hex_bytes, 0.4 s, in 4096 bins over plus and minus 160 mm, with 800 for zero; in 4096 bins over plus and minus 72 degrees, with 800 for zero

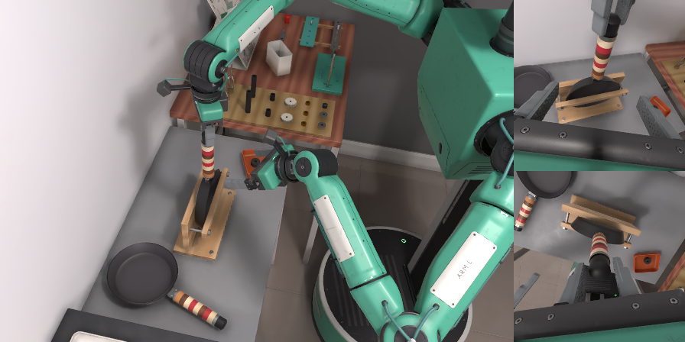R -68 791 818, 0 100 0, -29 0 96, 38. L 24 833 757, -68 57 46, 56 -1 83, 110. Base. Camera 1145, 5 74 67, 100 -6 0

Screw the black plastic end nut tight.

80080080080180F27AA86800800800800800800000800800800
